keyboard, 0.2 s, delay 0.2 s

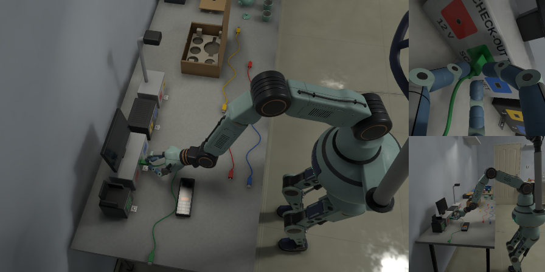R -193 1275 678, -85 50 15, -10 -43 90, 18, tips 0 -18 146, 14 8 146, -15 8 146. Base. Camera 1338, 1 85 53, 100 -1 0

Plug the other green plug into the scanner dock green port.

> d11 r21 s28 q8 l1 z12
